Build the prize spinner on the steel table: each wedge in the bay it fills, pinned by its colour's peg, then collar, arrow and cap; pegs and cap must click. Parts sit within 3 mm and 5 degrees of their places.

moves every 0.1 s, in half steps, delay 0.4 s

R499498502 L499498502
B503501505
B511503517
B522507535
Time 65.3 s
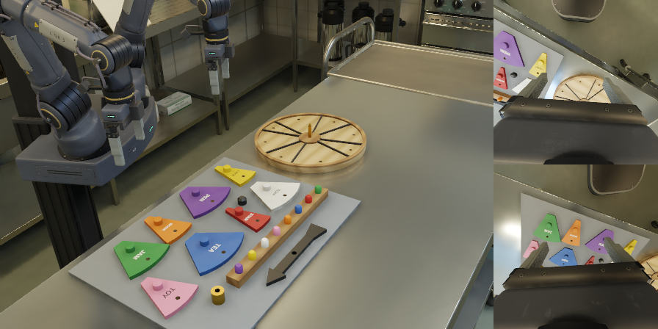C531 R429646518500600500520500598110e363561552 L477646610500600500520500598110e429565668

B532510551
B539513563
B544514570
B544515571
B542514568
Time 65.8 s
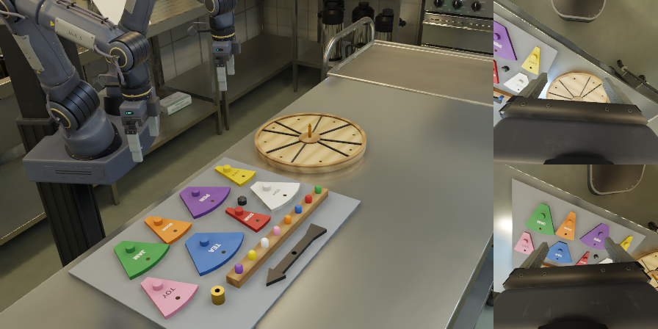C531 R446646525500600500511500599110e378561553 L486646621500600500511500599110e434565674

R495498502 B536512558
B528509545
B518506529
L494498500
hold
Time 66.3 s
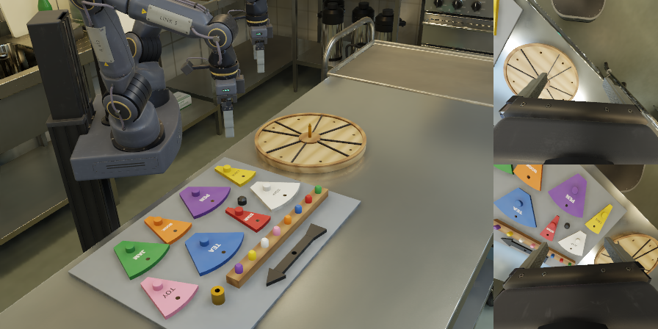C531 R492646551499600500487500599110e418561562 L508647654500600500487500599110e443565693

hold
hold
hold
hold
hold
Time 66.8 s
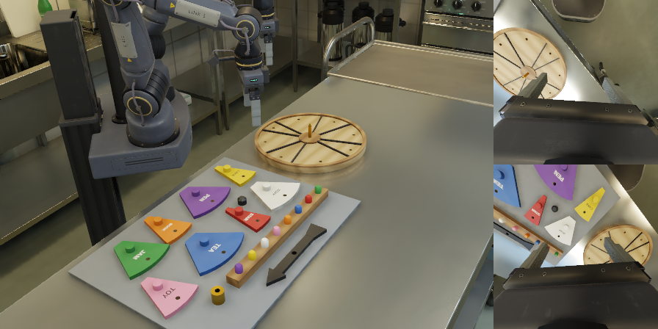C531 R499646557500600500482500598110e426561565 L510646661500600500482500598110e444565697

R488510508500498500460 L495498507
R481526516500496500460 L493498512
R468546526500490500460 L486500523
R458562533499486497460 L483500532
R451574536499482497460 L479498541
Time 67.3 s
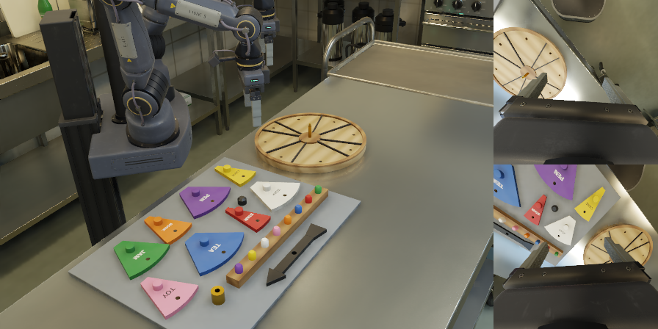C531 R499647558500600500482500598110e426561565 L510646661500600500482500598110e445565697

R450576538500482500464 L475498546
R450582538500482500500 L472498551
R452582537500484500500 L471498555
R457582532500488500500 L473500556
R463578528500492500500 L475500550
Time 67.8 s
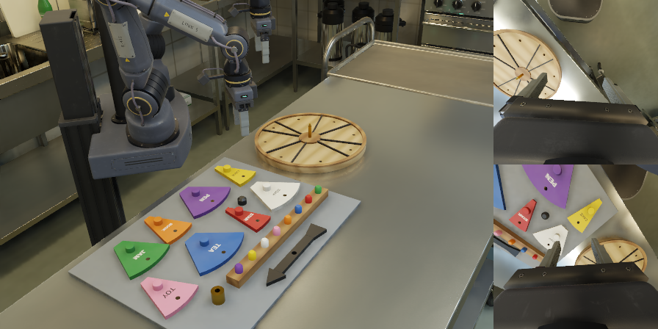C531 R489663566500600500470500595045e424561565 L506646669500600500482500598110e439564702

R474564522 L478500543
R484546513 L479498535
R491528505 L485498526
R495516502 L489498517
L494498508
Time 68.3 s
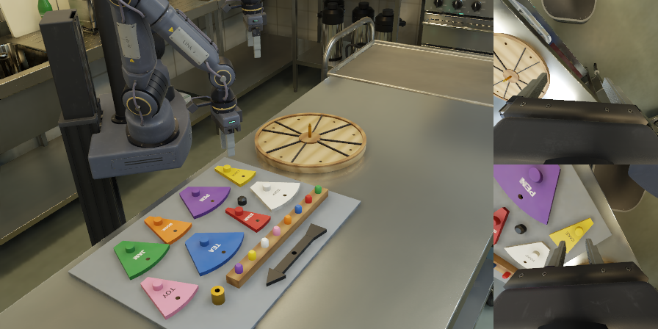C531 R480683573500600500461500592038e434562564 L500647682500600500482500598110e431562709

hold
hold
hold
hold
hold
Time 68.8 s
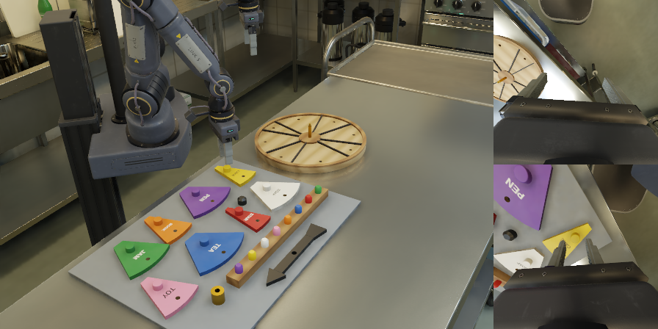C531 R479688574500600500461500592038e438563563 L498646686500600500482500598110e429561711

L496498500
R497498501
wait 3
R498510499
R496524498
R496528498502500501500
R498526499 L497498501
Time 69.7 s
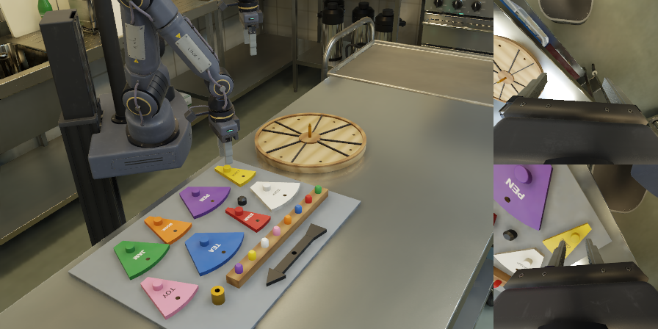C531 R479688574500600500461500592038e438563563 L498646686500600500482500598110e428561711

R498524499
R497522501
R497512501
hold
hold
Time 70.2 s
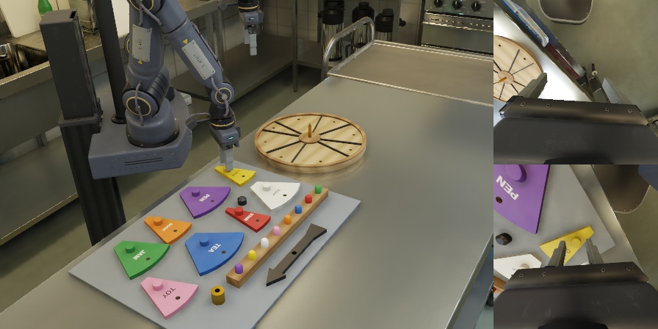C531 R479694574500600501461499592038e446565562 L498646686500600500482500598110e428561711

R497500501500500500462
hold
hold
hold
hold
hold
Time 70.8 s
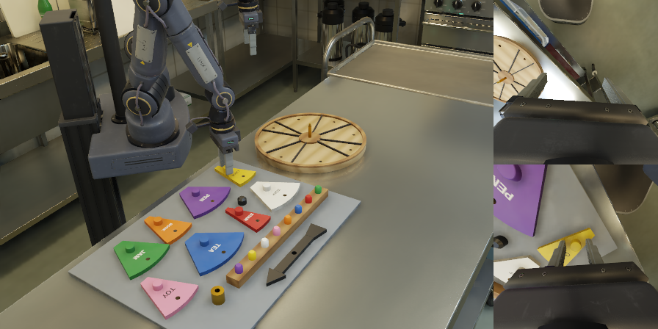C531 R479696574500600501461499592038e449566562 L498646686500600500482500598110e428561711

hold
hold
R500478500
R500458500
R504434502
R513422505498500499500
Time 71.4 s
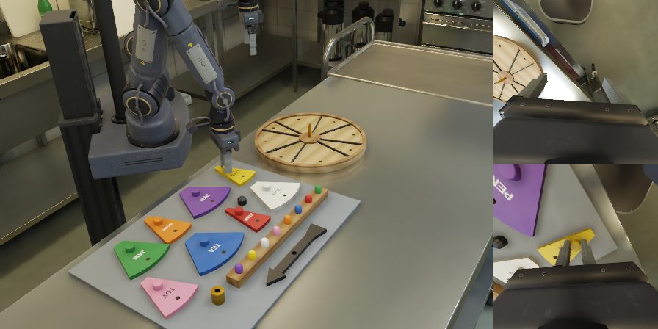C531 R479696574500600501461499592020e449566562 L498646686500600500482500598110e428561711

R541426517
R567442526
R588466534
R600482537
R601494537501502498500
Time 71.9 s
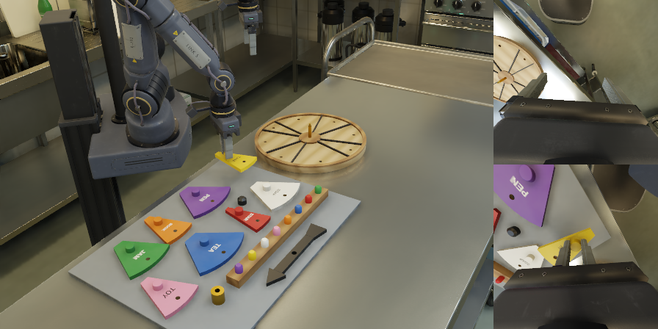C531 R483680575500600500461501592020e433562564 L497646686500600500482500598110e428561711

R603496538
R601498537
R603498538
R605498539
R603498538
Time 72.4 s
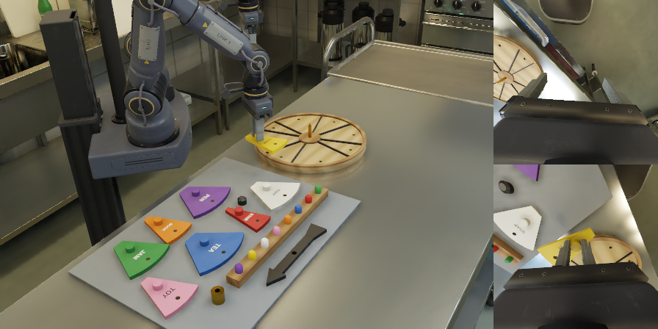C531 R507676584500600500462500592020e451566565 L498646686500600500482500598110e428561711

R603500538
R602502540
R597506538500502500500
R594512534500504500500
R575522527
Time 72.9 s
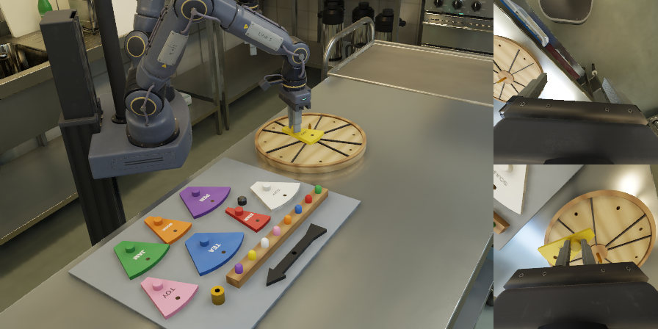C531 R534676594500600500462500592020e473575570 L498646686500600500482500598110e428561711

R560530523
R535540514
R519544506
R506534500
R500518500
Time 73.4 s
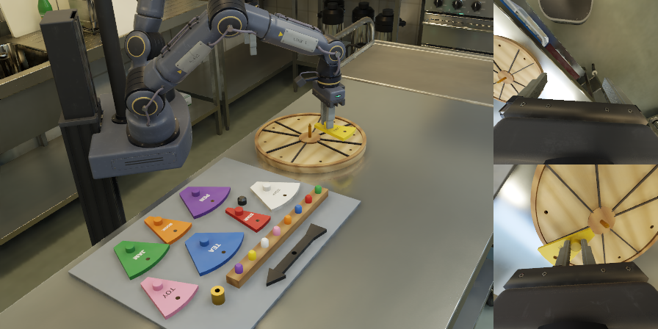C531 R556680602499600500463500593020e489588579 L498646686500600500482500598110e428561711

R497506501
hold
hold
hold
R496504498501496498500
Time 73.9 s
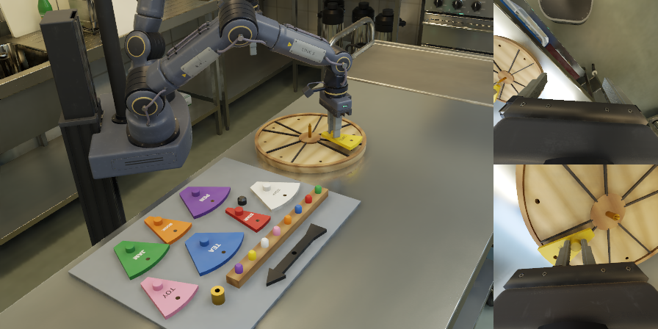C531 R559688603500600500463500593020e493593580 L498646686500600500482500598110e428561711

R496510498501494498500
R496512498
R498512499500498500500
R498510499
R498508499
R497508501
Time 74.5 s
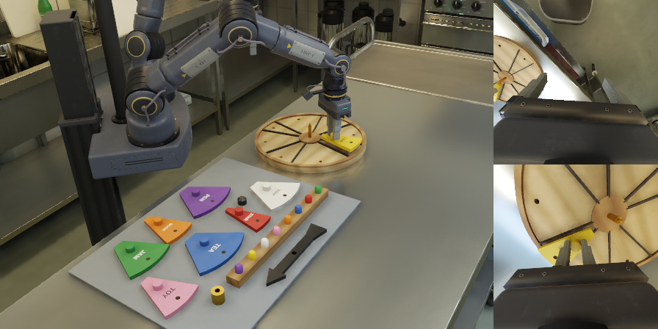C531 R558690603500600500461500592020e493593579 L498646686500600500482500598110e428561711

R497510501
hold
hold
hold
R498500499
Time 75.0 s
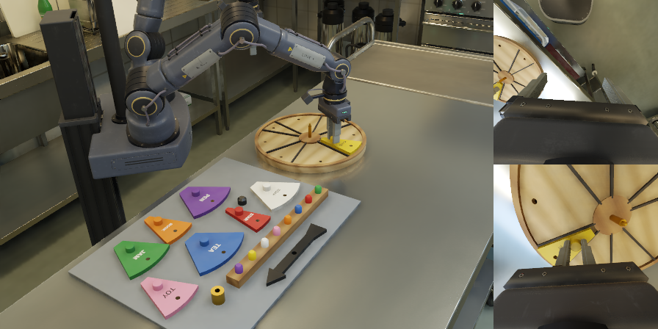C531 R558693603500600500460500592020e494594580 L498646686500600500482500598110e428561711

R498500499500500500516
hold
hold
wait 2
R497498501
hold
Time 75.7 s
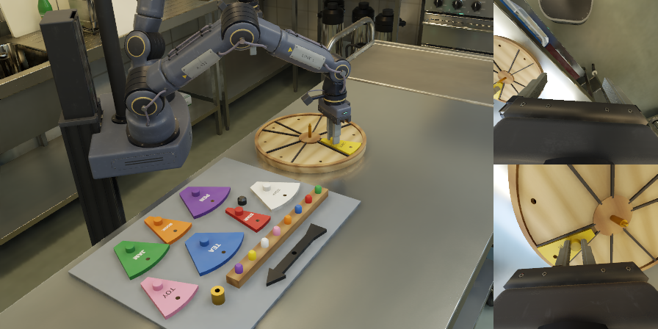C531 R558693603500600500460500592034e494595580 L498646686500600500482500598110e428561711

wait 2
R498478499
R494456498
R484438487500496500500
R467438469499492502500e463462470
R447450446500488500500
R431466426500482500500
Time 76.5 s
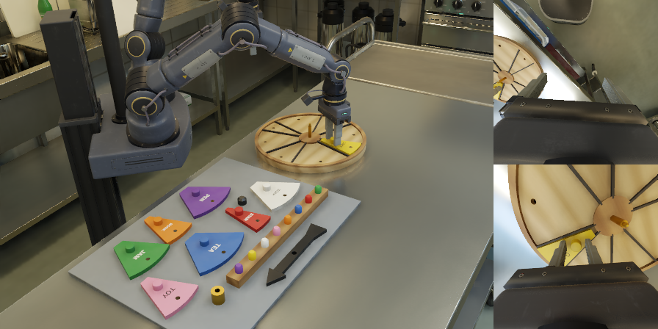C531 R558691602500600500460500592036e493592579 L498646686500600500482500598110e428561711

R421484418500480500500
R420494417500480500500
R416498416499480502500
R418498416499480502500
R418498416500480500500
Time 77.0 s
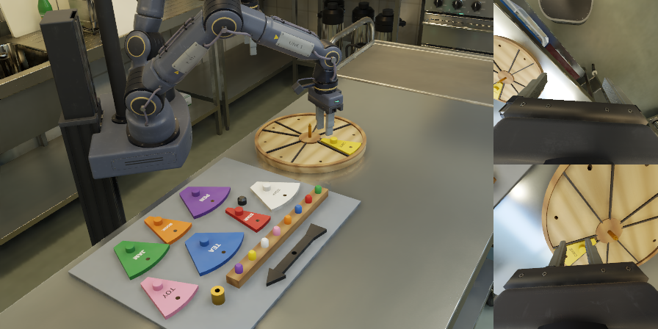C531 R547679590500600500451500587036e479581568 L498646686500600500482500598110e428561711

R420498417500480500500
R421502420498482499500
R421506420497484501500
R429512430499488502500
R440520441499492502500
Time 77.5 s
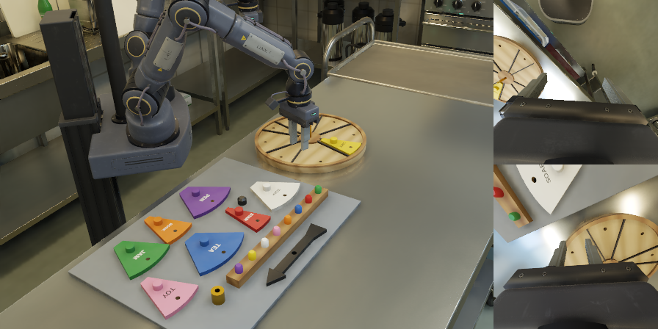C531 R527679569501600501436500577036e462573559 L498646686500600500482500598110e428561711

R457530458500496500500
R472534473
R484528487
R493518495
hold
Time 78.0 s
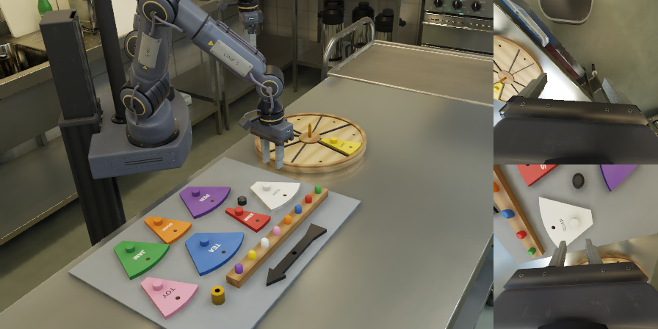C531 R509682551500600500428500569036e452570555 L498646686500600500482500598110e428561711

R499502502
hold
hold
R497510501
R496522500
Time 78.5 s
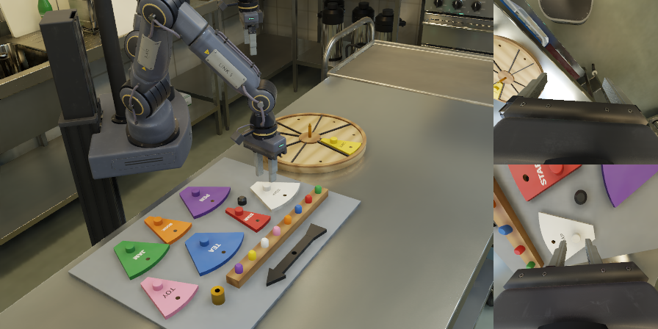C531 R507688548500600500428500569036e454572554 L498646686500600500482500598110e428561711

R496528500
R497524501
R497522501
R497520501
R497514501
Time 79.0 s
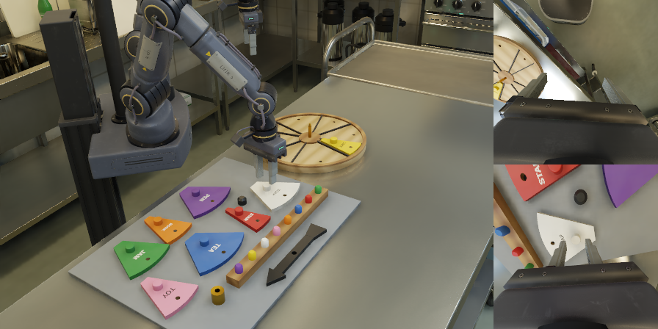C531 R507691548500600500428500569036e456573553 L498646686500600500482500598110e428561711

hold
hold
R499496502500500500464
hold
hold
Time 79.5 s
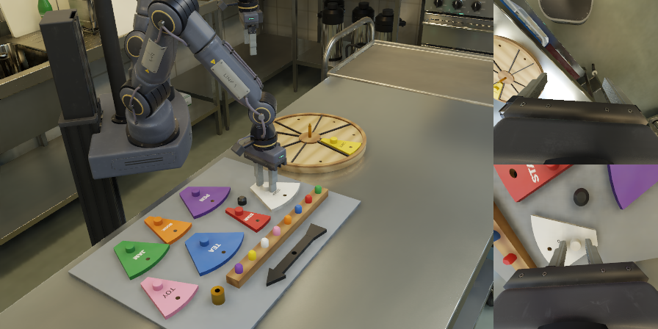C531 R507696548500600500428500569036e459575552 L498646686500600500482500598110e428561711

hold
hold
hold
hold
hold
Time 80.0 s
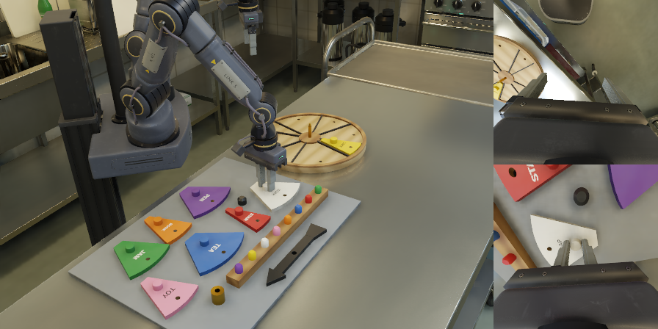C531 R507696548500600500428500569021e459575552 L498646686500600500482500598110e428561711

R497478501
R497456501
R500434504500506500500
R501426509500512500500
R501440518500522500500
R503458523500532500500
R505474526500538500500
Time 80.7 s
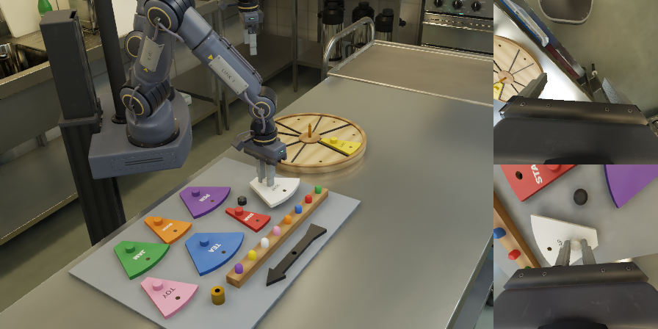C531 R507688548500600500429500570020e454572554 L498646686500600500482500598110e428561711

R505480526500540500500
R503484529500540500500
R504488532500540500500
R506490533501540498500
R506492533501540498500
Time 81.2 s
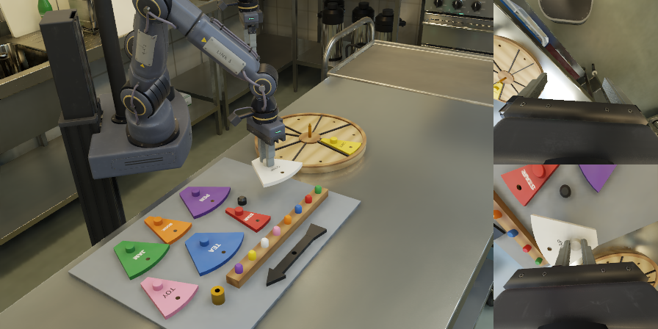C531 R508678554500600500451500587020e449568558 L498646686500600500482500598110e428561711

R506492533500542500500
R504494532500540500500
R504496532500540500500
R504498532500540500500
R506498533500540500500
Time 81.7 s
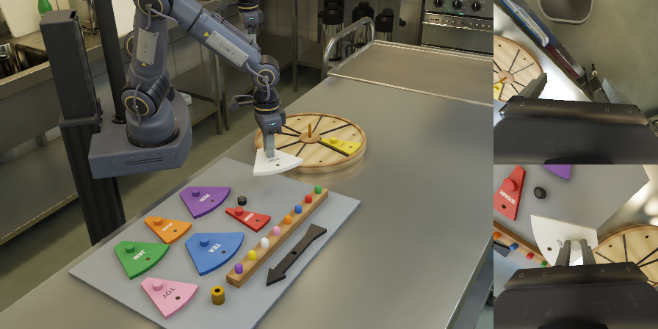C531 R510676562500600500485500599020e450567560 L498646686500600500482500598110e428561711

R506498533500540500500
R505498535500540500500
R504498532500538500500
R506498533500540500500
R506498533500540500500
